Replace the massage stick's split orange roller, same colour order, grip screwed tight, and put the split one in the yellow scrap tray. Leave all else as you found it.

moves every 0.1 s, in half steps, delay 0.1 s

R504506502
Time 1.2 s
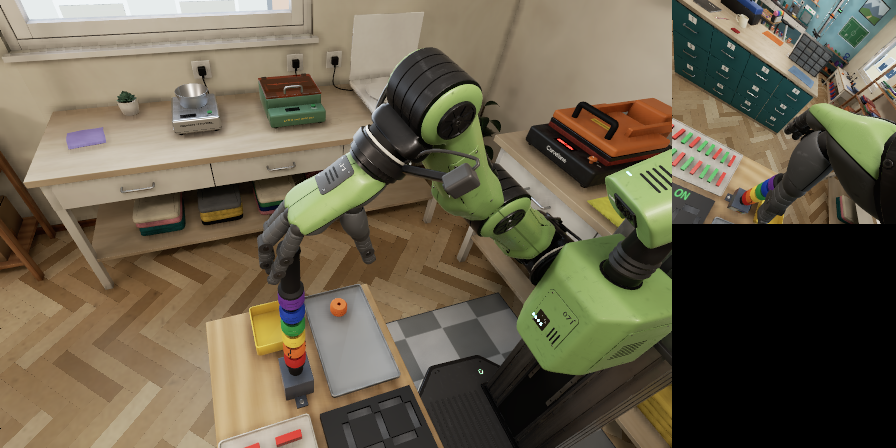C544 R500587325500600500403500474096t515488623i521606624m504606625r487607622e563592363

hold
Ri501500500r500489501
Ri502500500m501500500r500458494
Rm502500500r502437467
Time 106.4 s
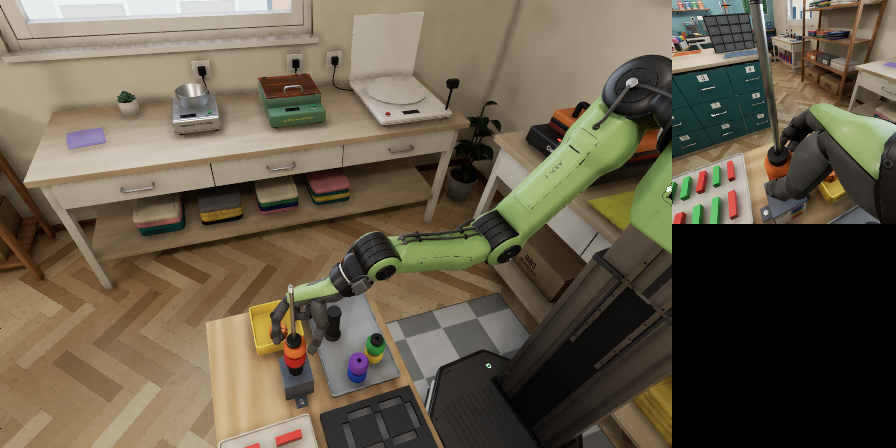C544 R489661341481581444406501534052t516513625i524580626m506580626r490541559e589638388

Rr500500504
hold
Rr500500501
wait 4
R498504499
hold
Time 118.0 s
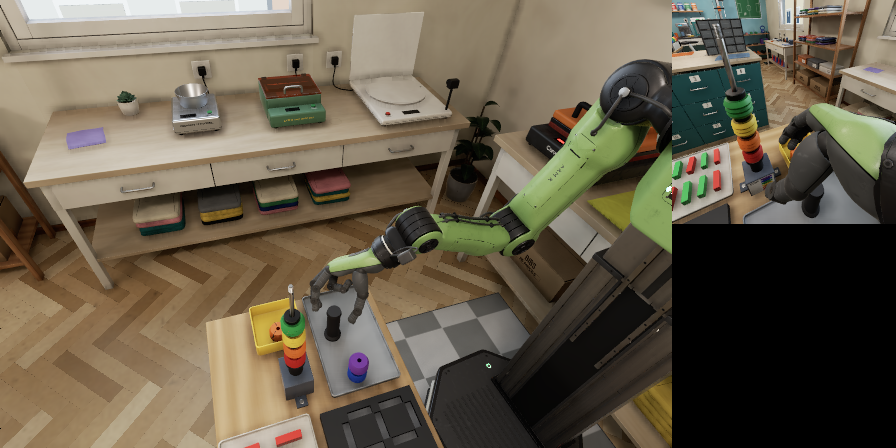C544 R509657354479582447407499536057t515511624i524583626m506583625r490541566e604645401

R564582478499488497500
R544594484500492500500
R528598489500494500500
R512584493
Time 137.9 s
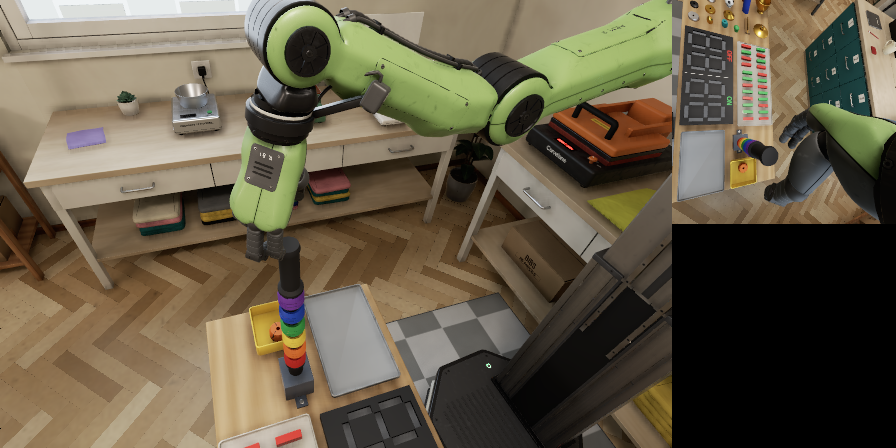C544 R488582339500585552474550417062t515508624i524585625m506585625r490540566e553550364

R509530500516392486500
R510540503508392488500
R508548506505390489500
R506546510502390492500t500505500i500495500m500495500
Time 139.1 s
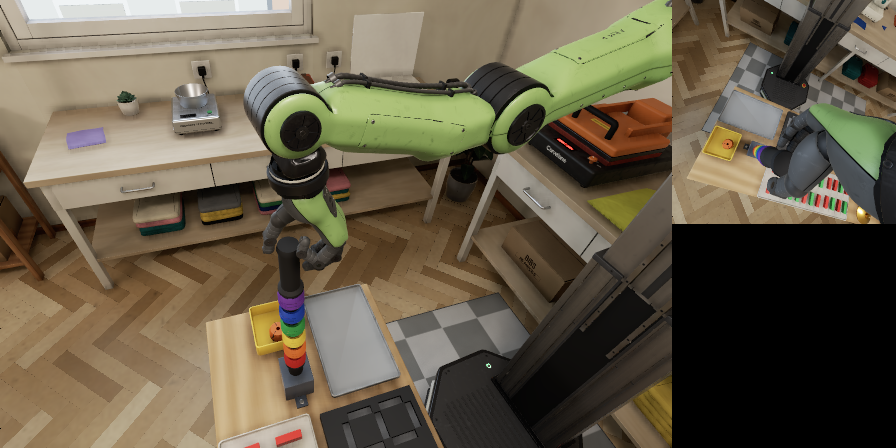C544 R489597339451587497586549511043t516518624i524576625m506576625r490540566e554555364

Rt500504500i500495500m500495500
Rt500504500i500495500m500495500
Rt500501500i500499500m500499500
Rt501506499i499497499m500497499r500500499
R501502498500518504500t501512498i499495499m500495498r500500497
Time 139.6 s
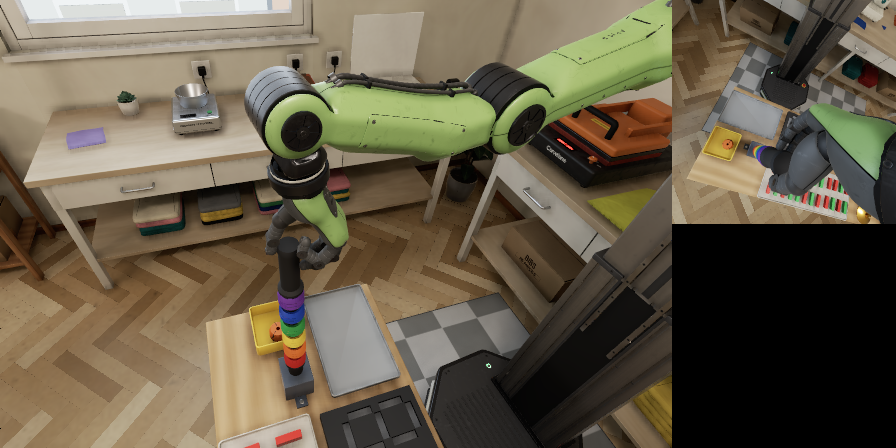C544 R489597339451587498586549510036t515521625i524571626m506571626r490540566e554555364

R502502496498550513500t501515497i499493499m500493498
R501502494499580515500r500500497
R498504490501598512500t502516496i499493498m500491497r500500497
R494502490502606510500m500491498r500500497
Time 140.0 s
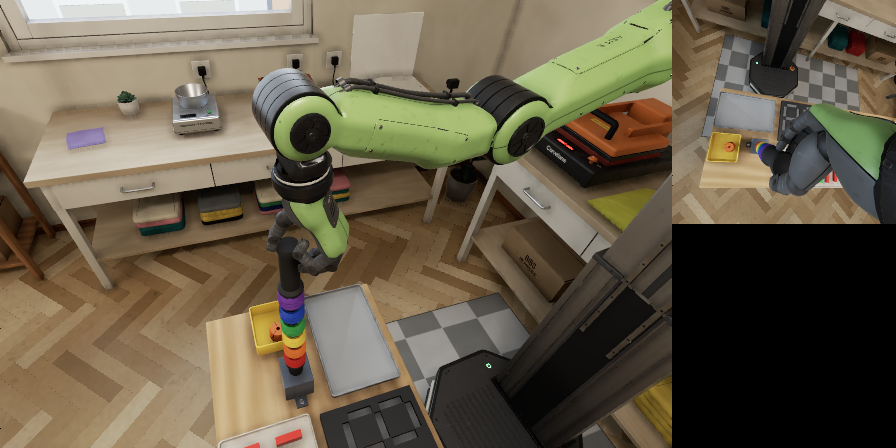C544 R489598339447584515582555482035t514521625i524569626m506572625r490540563e555559363

R490502493499610511500i499495499r500500497
R489500495496610512500
R487498498494610513500t504519496m500493499r500501497
R487498503492610512500
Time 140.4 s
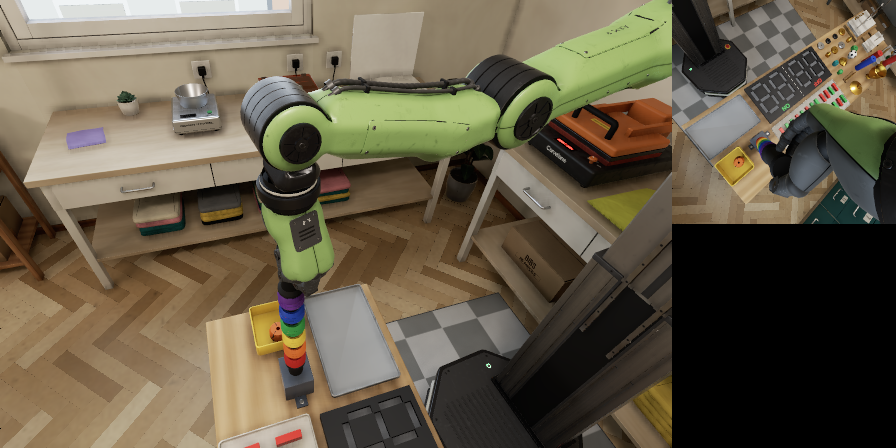C544 R489598338469581550541559430036t512518625i524568625m506570624r490541559e554551362

R487498505488610510500
R488496507488608505500t507519496i500497499r500501498
R488498510488608501500
R488498510489610499500
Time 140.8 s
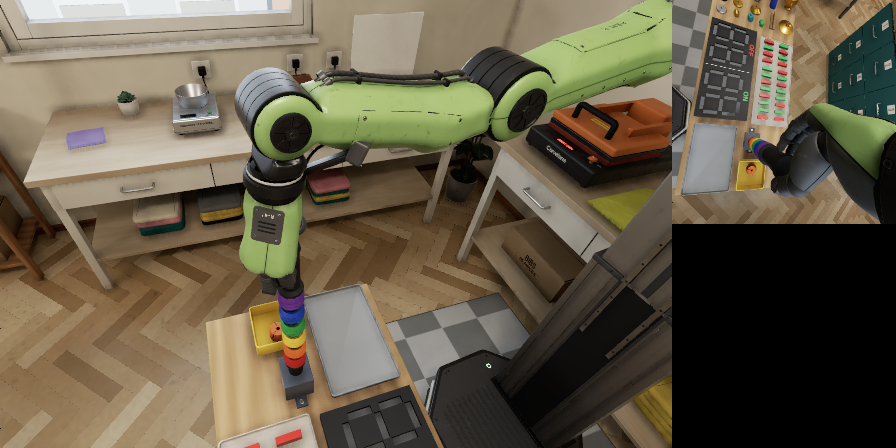C544 R488598338508584553472553420035t512521624i524569625m506571625r490542557e553550364

R493500510488610496500t507516497i499493499m500491498r500501500
R495500511490610493500
R495502511492608489500
R499502511495608488500
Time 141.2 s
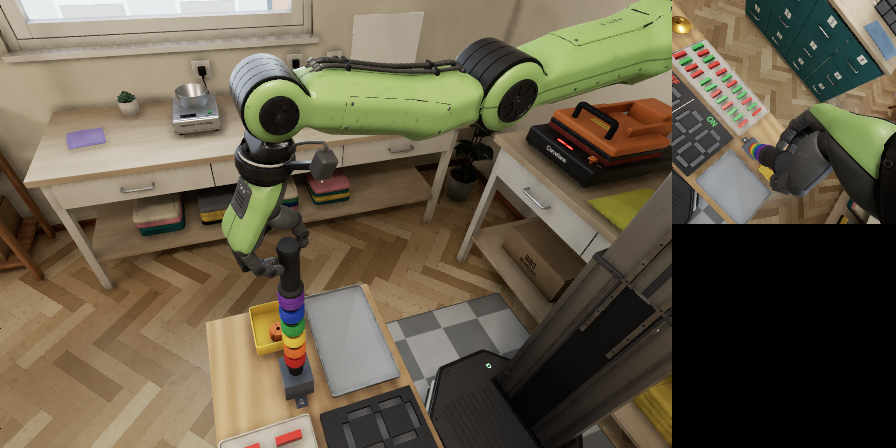C544 R487597339543587523422549461034t515523624i524570625m506572626r490543556e551549368

R502502510497610487500
R505504509497610487500
R507502508498610490500t502516496
R509502504499610493500
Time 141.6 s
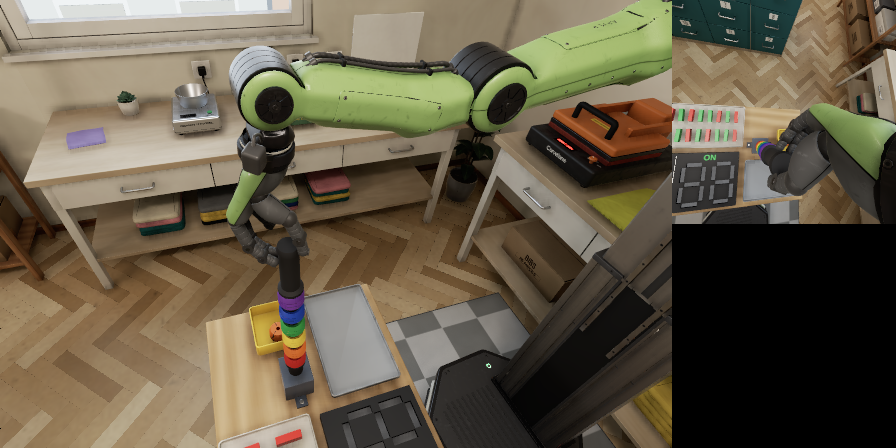C544 R487598340551583479421555526035t517521625i524570626m506571625r490543556e551554371

R511502501500610491500
R510500498501604489500t500517496m500493498
R507500495504590487500
R504500493504562487500t500509498i499497499m500497499
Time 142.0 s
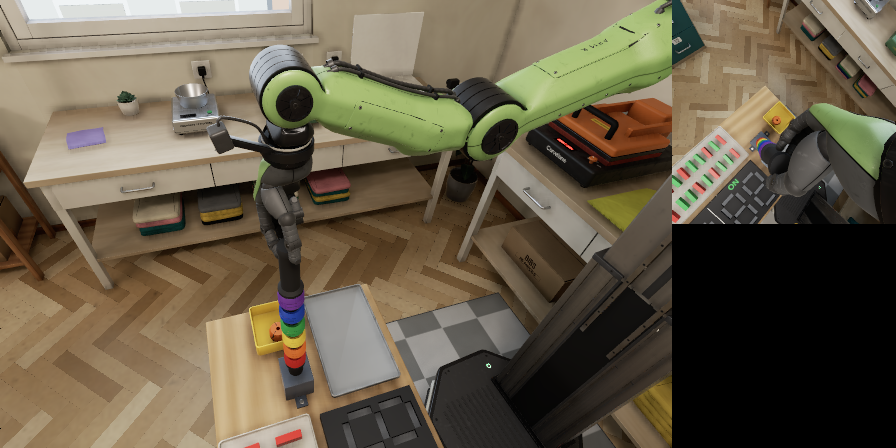C544 R488598341524581447465558574035t517519625i524569625m506570625r490543556e553564373

R501498494502528492500t501501500i500501500m500501500
Rt502499500i500502500m500502500
Rt502498500i500504500m500504500
R499500493500500500500
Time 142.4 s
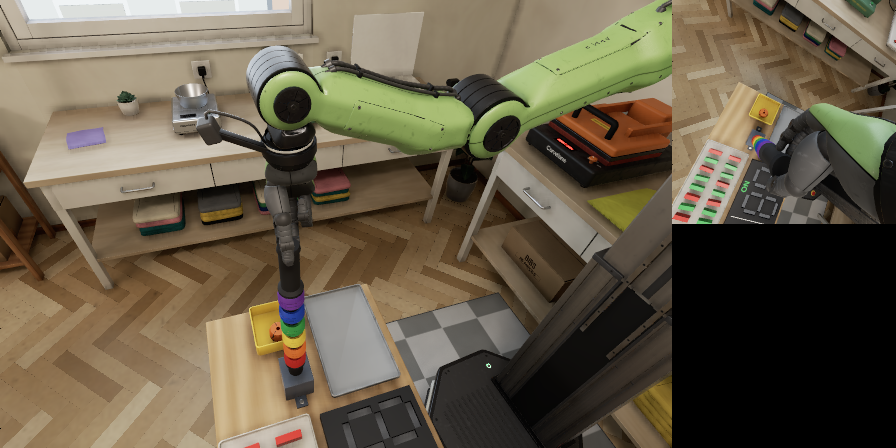C544 R488598341512582443491558581038t516517625i524570625m506571625r490543556e553562372

R500502491
R499502493498474504500t499497500i500507501m500505501r500499503
R496502496496430509500t498498500r500498506
R493504496495398511500m500504500r500497507
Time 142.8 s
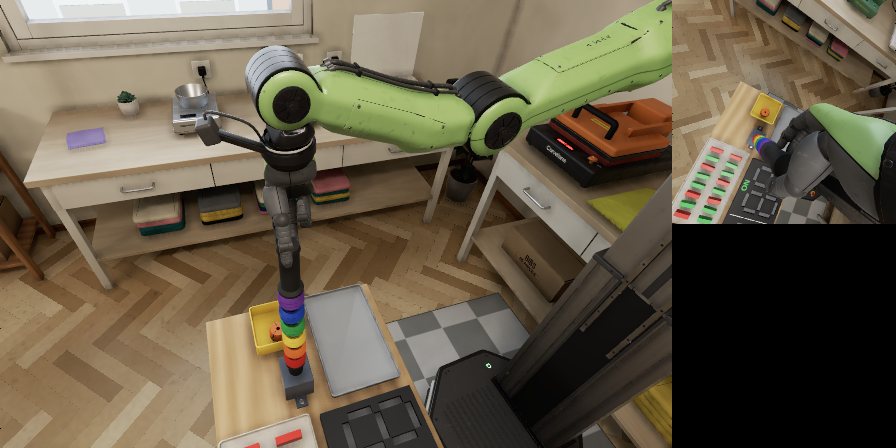C544 R488597340516581444485558580045t518515625i524575625m506575625r490543557e553561372

R492504494497386510500r500499505
R494500490501384507500t499501500r500500504
R495500488501384507500
R497500487503384508500
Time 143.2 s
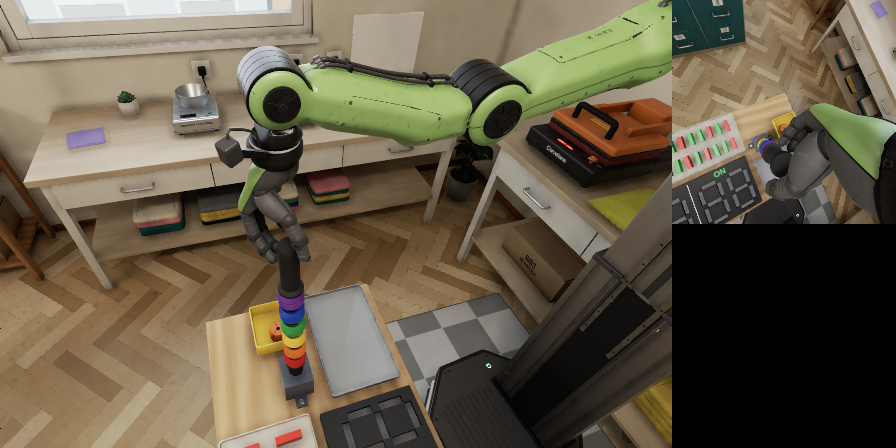C544 R488598340548582468429557542050t516514625i524579626m506579625r490541564e551556371

R502502487504386511500
R504500488505386513500
R505502489507384512500
R506502492509384509500
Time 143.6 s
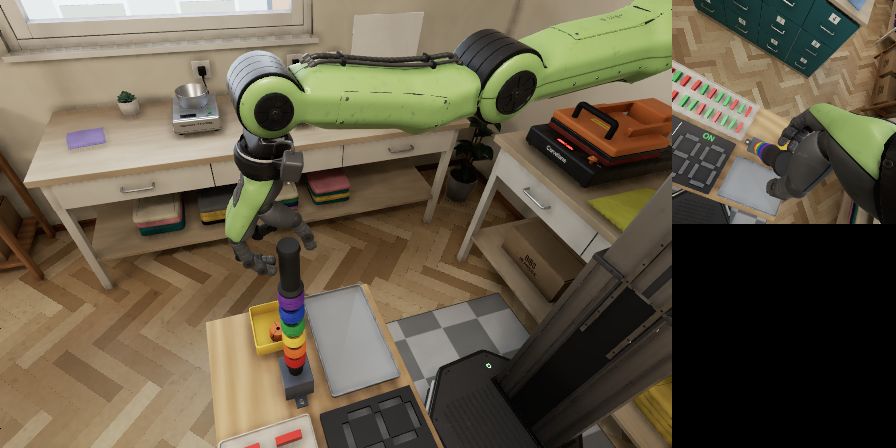C544 R488598339548586515418551474049t515515625i524579626m506579625r490541566e551548368

R508504493511384505500
R511504492513384502500
R512502495514384498500
R510502498513386495500
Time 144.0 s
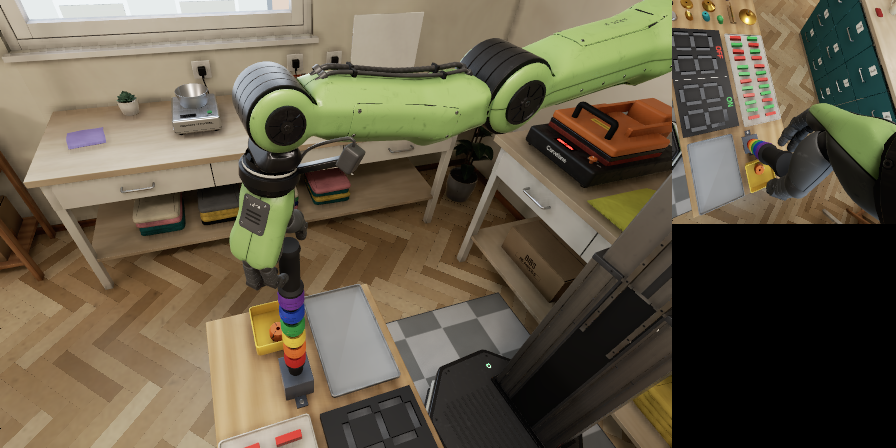C544 R488598339514585551463552423049t515515625i524579626m506579625r490541566e552549365

R511502501511386492500
R510504503510386489500
R509502504508384488500
R507502508504384491500t500506499i500494499m500495500
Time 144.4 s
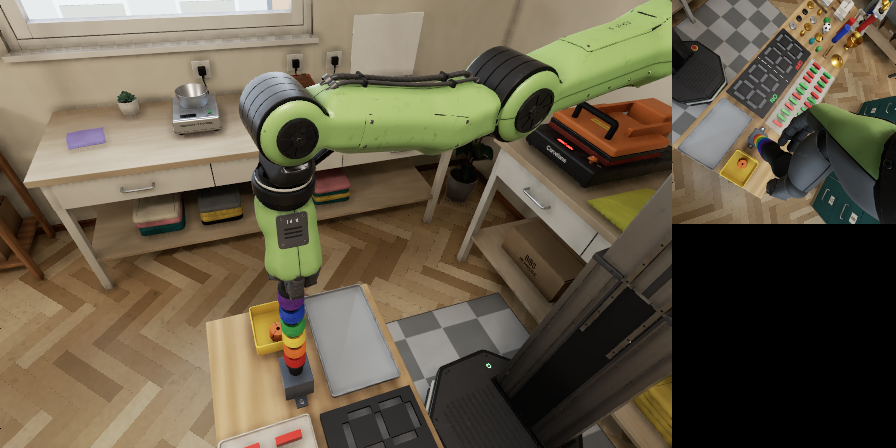C544 R489598339472581552534559427049t515515625i524579626m506579625r490541566e554550362

R505502509500384491500
R504502511501388489500t500505500i500494500m500495500
R499500511501396485500t500499500i500496500m500495500
R496502507501422485500i500495500m500495500
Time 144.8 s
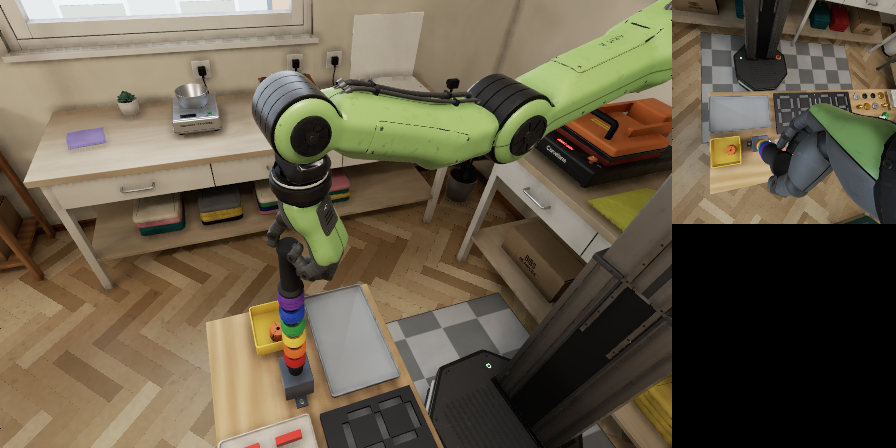C544 R489598339447584511583554488039t516519624i524572625m506573625r490541566e555558364

R497500501500462491500i500495500m500495500
Rt499501500i499500500m500499500
Rt500507499i499498499m500498499r500500499
Rt500508499i499497499r500500498
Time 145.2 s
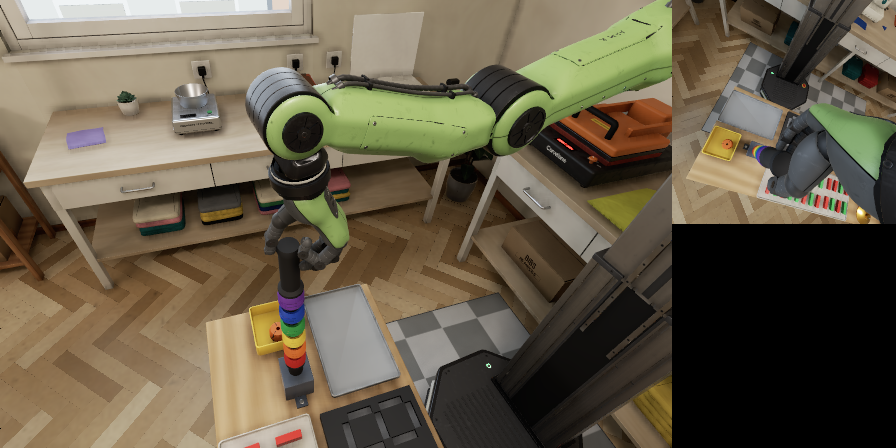C544 R489598339451587497586549511037t515518624i524570626m506570626r490541566e554556364

R499502502499502502500t500508499i499495499m500496499r500500497
R501504498499528506500t501508499i499495499m500495498r500500497
R500504496500560513500t501509499i499494499m500494498r500500497
R499504493499586515500t502511498r500500497
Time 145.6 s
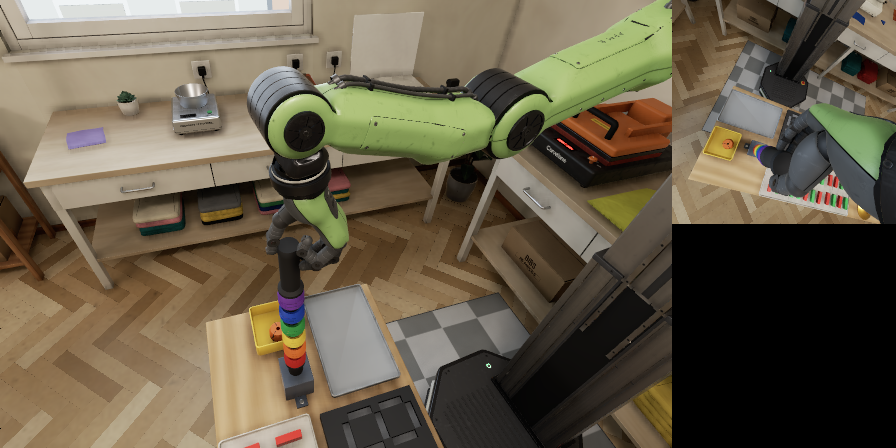C544 R489598339449586501586551504035t514521624i524570625m506571625r490541563e555557364

R495504491501602512500t502512498i500494499m500493499r500500497
R491502491500610509500t503515497m500493499r500501497
R489502495500610509500
R490502497496610512500
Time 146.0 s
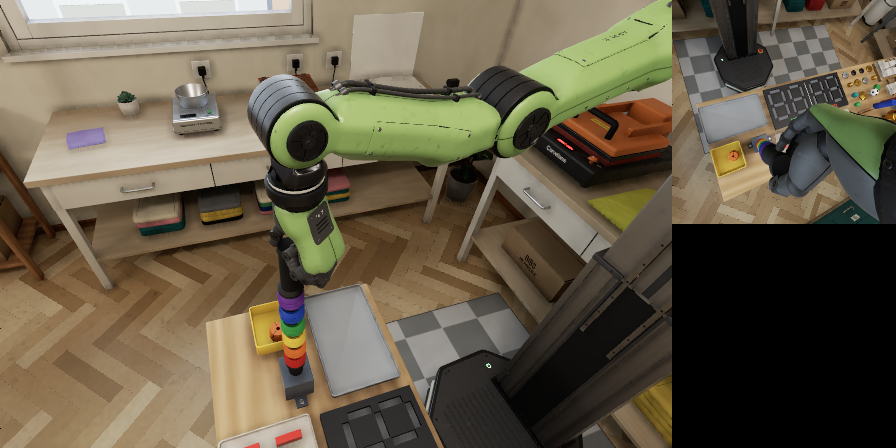C544 R489598338456582538564558449035t514519625i524569625m506571625r490541559e555554362

R489500499492610512500i499495499r500501498
R489500504490610511500
R488500505489610508500
R489500508488610505500t507516497
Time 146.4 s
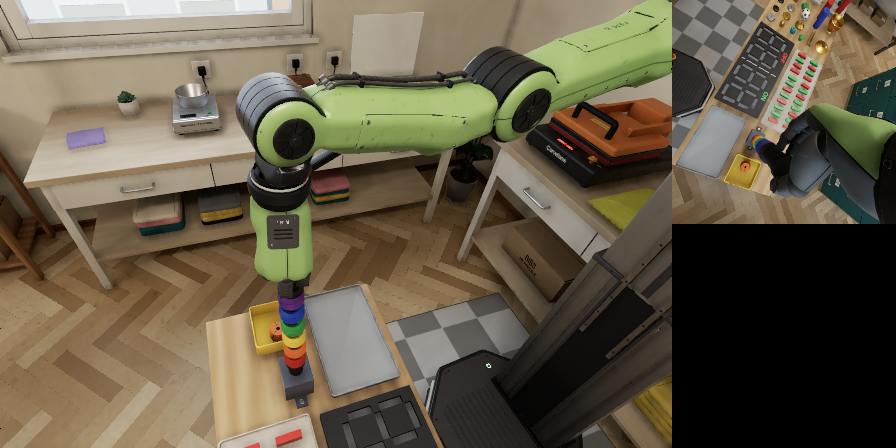C544 R488598338491582556502557418035t512519624i524568625m506570625r490543556e553550363

R489500508488610501500
R491500509488610496500
R493502510489610495500
R495502511490608493500i498493498m500492497
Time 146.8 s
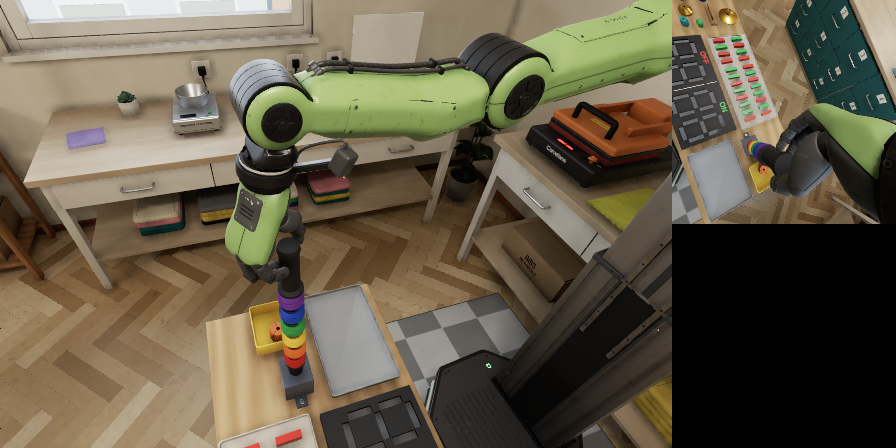C544 R488598339531587539439550439033t513522624i524569625m506571626r490543556e552547366

R497504510494608490500
R499504511495610488500
R502504510497610487500
R505504507496610489500
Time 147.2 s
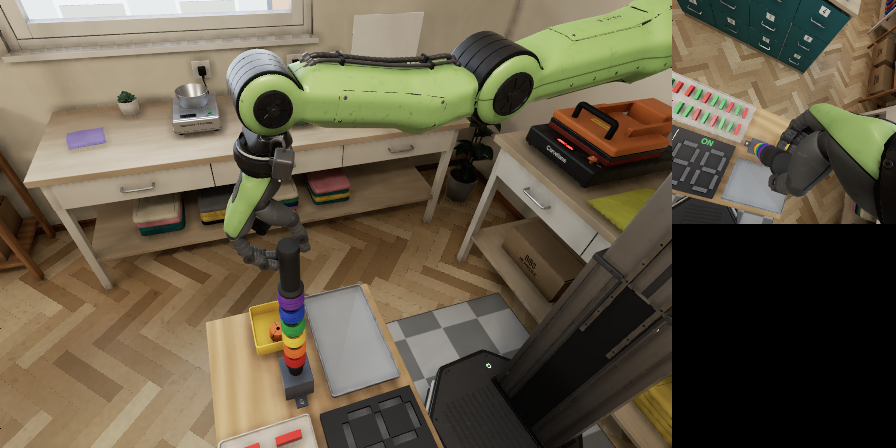C544 R487598340553585498415552498034t516521624i523570625m505570625r490543556e550549370

R508502506497610492500
R509502504499612493500t502515497i499493499m501494499
R511502501500610491500
R510502498502598487500
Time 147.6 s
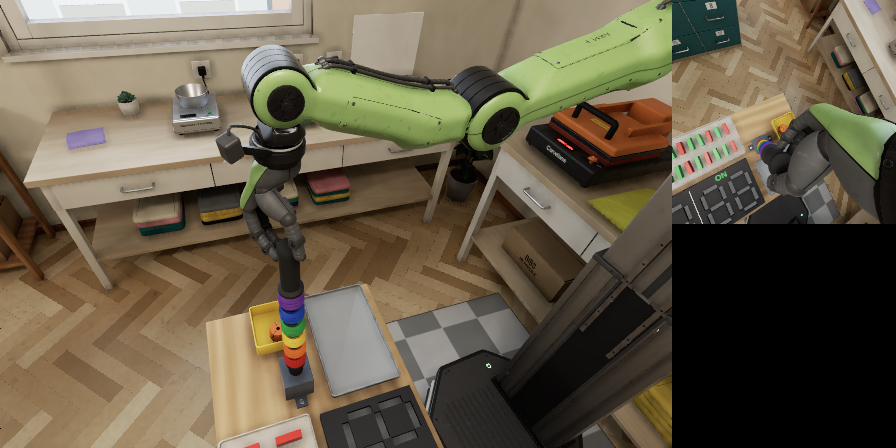C544 R488598341537582457442557558035t517520625i523569625m505570624r490543556e552561373

R507502495504584487500t500514497i499495499m500495499
R504500493503552490500t500506499i500498500m500498500
R500500491501520494500t501500500i500501500m500501500
Rt501499500i500503500m500503500
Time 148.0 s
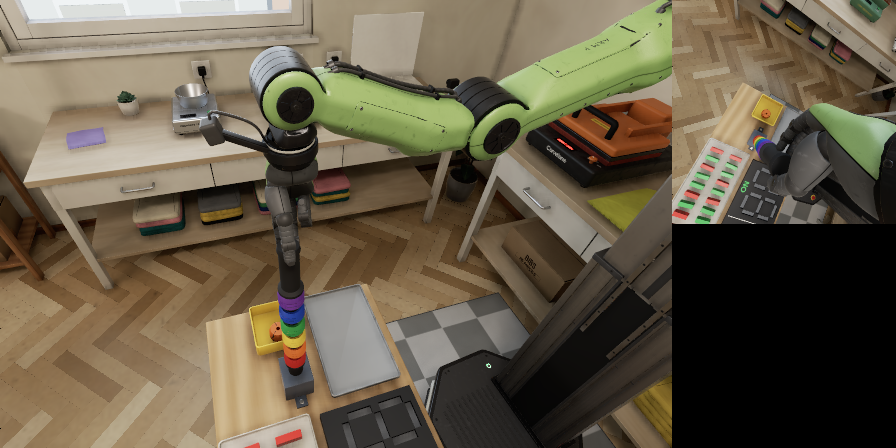C544 R488598341512581443488558581036t516519625i524569625m506569625r490543556e553563372

R499500493500500500500t501499500i500503500m500503500
R501502494500500500500t501499500
R501504494500496500500t501498500i500502500m500502500
R498504495497462505500t500496499i500506500m500505500r500499504
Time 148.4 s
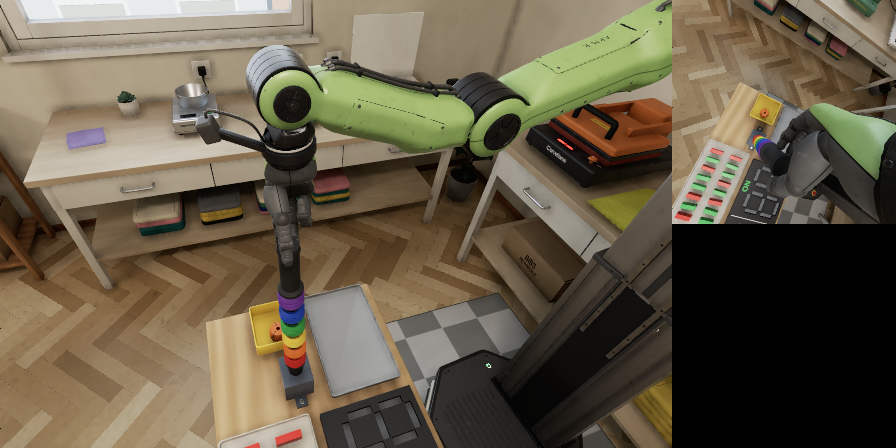C544 R488598340512581443491558581040t516517625i524572625m506572625r490543556e553562372

R496504496495418511500t499497499i500507500m501506500r500498506
R492504494497392510500t499499500i500506500m501505501r500498506
R490502493498386508500i500502500r500499505
R494500490501384507500t499501500m500501500r500500504
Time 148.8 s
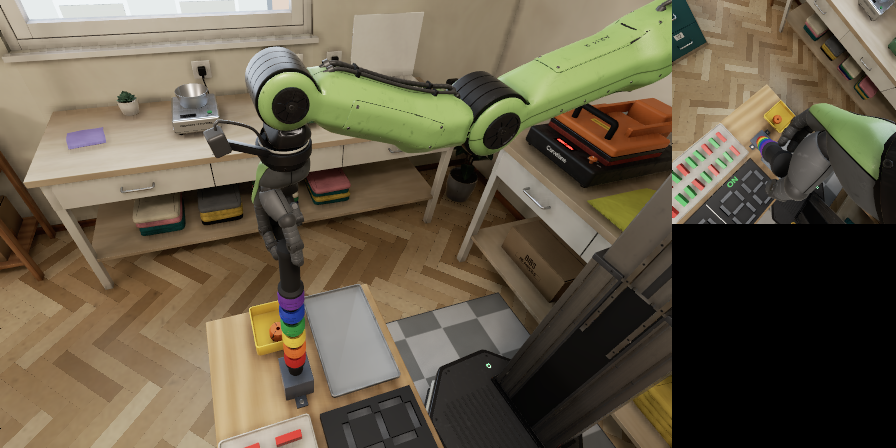C544 R488598340535581453450558564050t516514624i524579625m506579625r490541562e552560372

R496500489501384507500i500499500m500499500
R499500488502384510500
R502500487505384513500
R504502488505386512500
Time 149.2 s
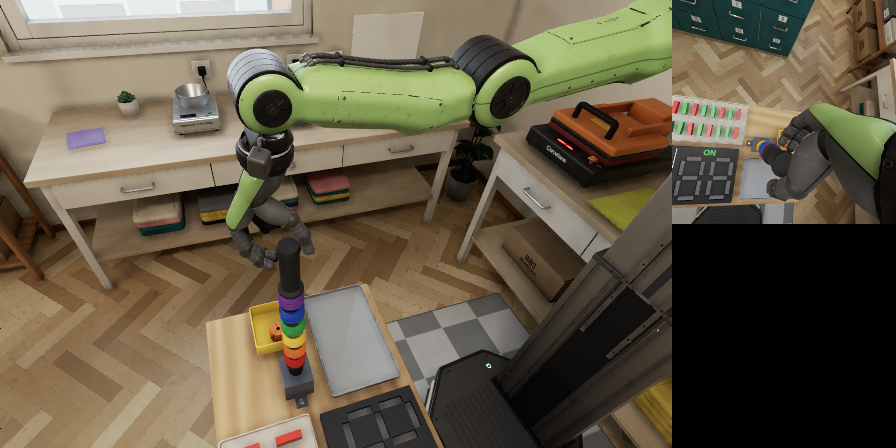C544 R488598339554584495416554503049t515515624i524579625m506579625r490541565e550549370

R505502489508386511500
R507502490510384507500
R511504492512384504500
R510500494513386502500
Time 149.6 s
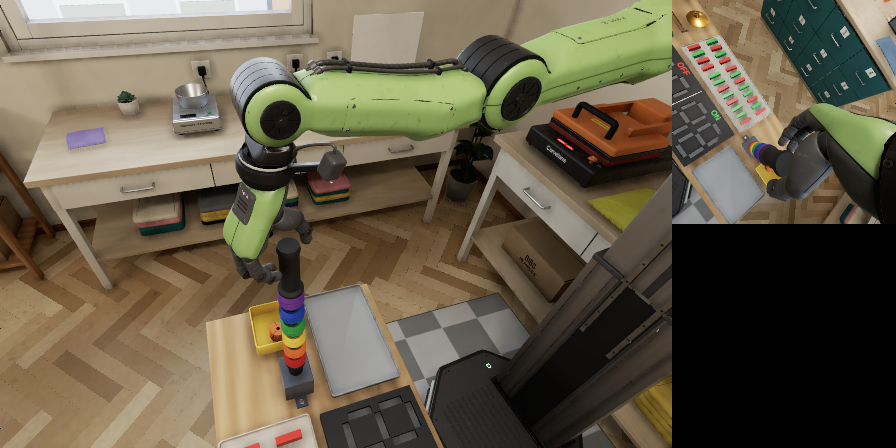C544 R488598339531586539438550439049t515515624i524579625m506578625r490541566e552548366

R511504496513384497500
R510504498512384495500
R511502501512384490500
R509502504510386489500
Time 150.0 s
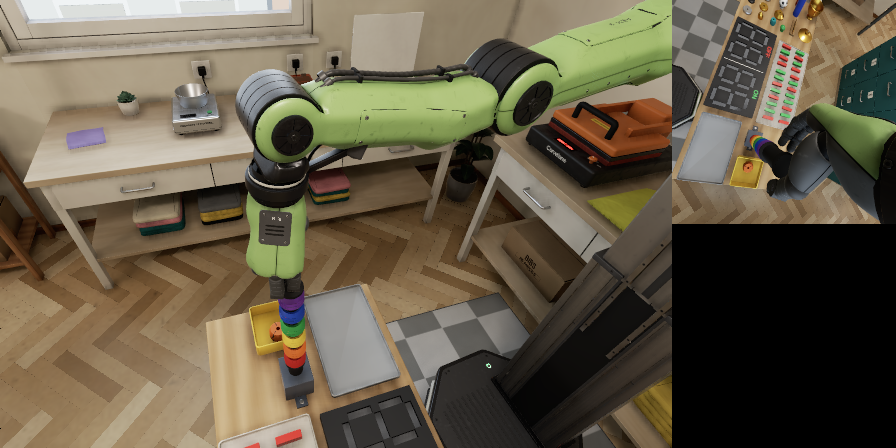C544 R488598338488582556504557418049t515515624i524579625m506578625r490541566e553549363

R508502506505386489500t500502500i500498500m500497500
R507504508503384490500t500505500i500495500m500495500
R504502511500384491500i500495500m500495500
R503502513499390488500t500504500i500495500m500495500
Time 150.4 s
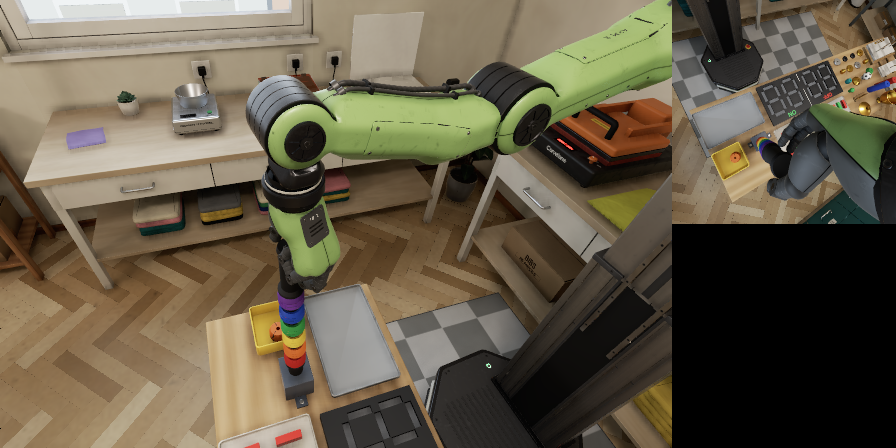C544 R489598339453582534567558454044t515517624i524577625m506576625r490541566e555556362

R499502511499400484500t500504500i500495500m500498500
R497500505500434487500t500499500i500495500m500501500
R497500501501474494500i500495500m500501500
Rt499502500i500499500m500498500
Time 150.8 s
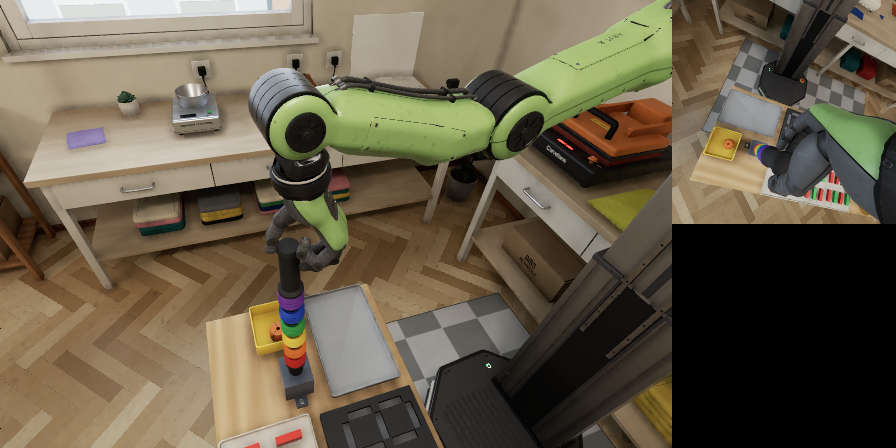C544 R489598339450586498586550508037t516520624i524571625m506573626r490541566e555557364

Rt500507499i499498499m500496499r500500499
Rt500511498i499496499m500494498r500500497
R500502500500512504500t500508499m500496499
R502502496499544511500t501509498m500495498r500500497
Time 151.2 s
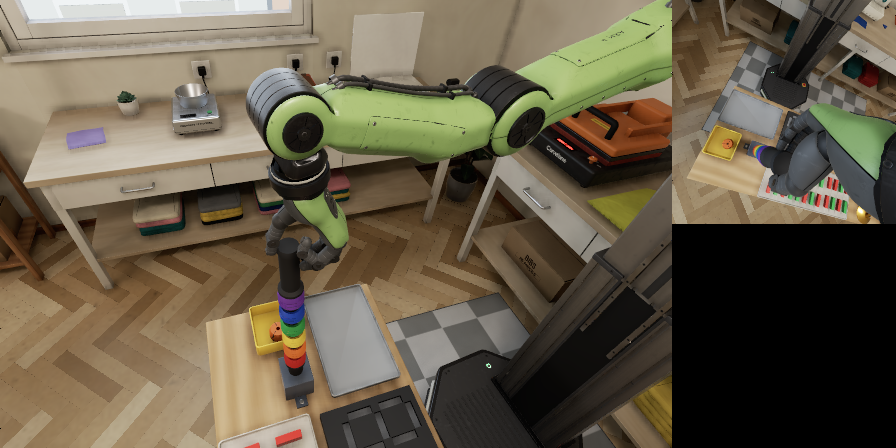C544 R489598339450587498586550509035t515522624i524570625m506572625r490541564e555557364

R501504494499574515500i499495499m500494498r500500497
R498504490501594512500t502511498m500493498
R494502490502606510500t503514498i499495499r500500497
R491502491500610509500t503516497
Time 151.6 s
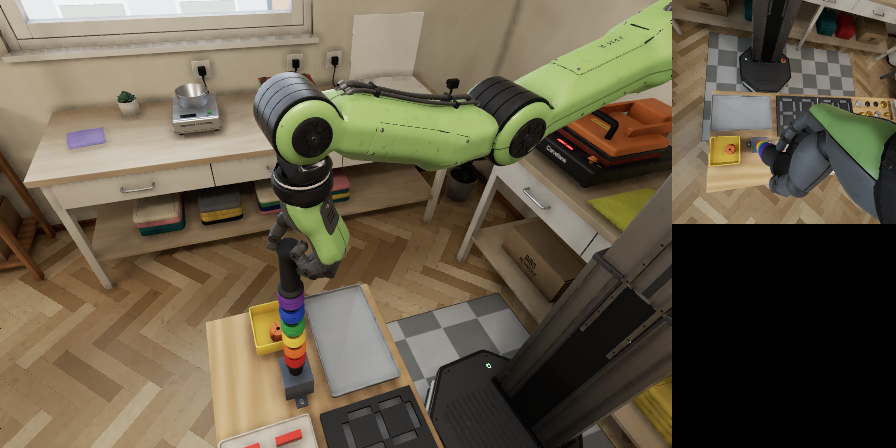C544 R489598339451582528574557463036t514520624i524569625m506571624r490541560e555555362

R489502495496610512500t503516497r500501497
R489500499494610513500
R488500501492610512500
R487500503489608508500t505516497r500501499
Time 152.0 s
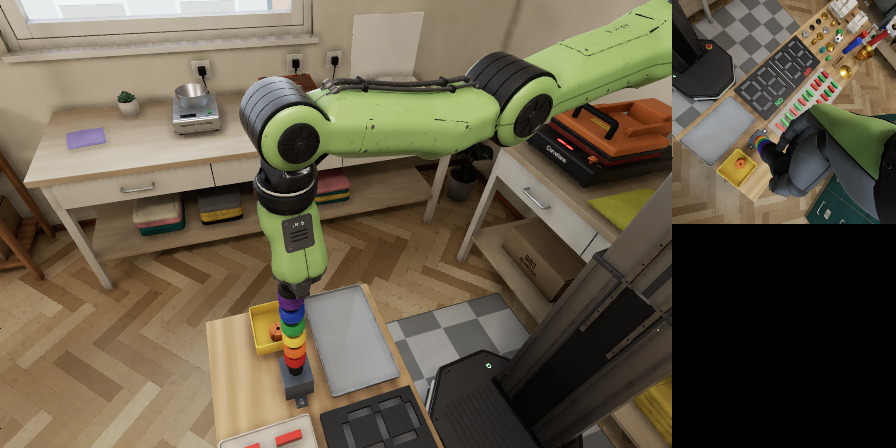C544 R489598338476581553527558424036t513519625i524569625m506571624r490542557e554551362

R488498505488608505500
R489498508487610503500
R489500508488610501500
R491502509488610496500
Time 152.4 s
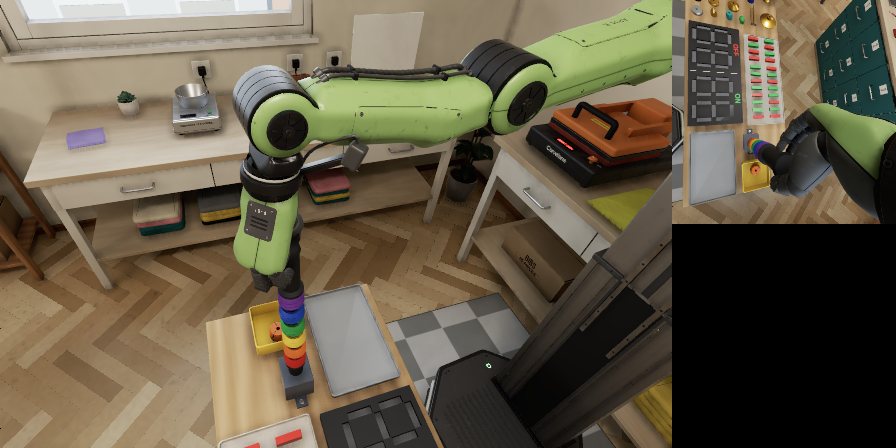C544 R488598338517585549459552425034t513521624i524569625m506572625r490542556e552549365

R494502513490608493500t506513497i499494499r499501499
R496502512492608489500m499493498
R496504512495610488500i499493498
R501504512495610488500
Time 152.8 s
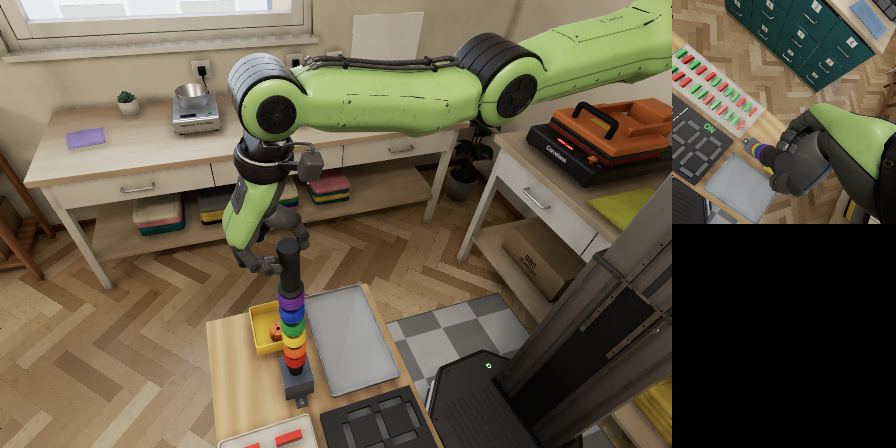C544 R487598339548586515418550473034t515522624i524570626m506572625r489543555e551548368

R504502511496610489500
R506504510498610490500
R508502506498610490500t501514497
R509502504500610491500
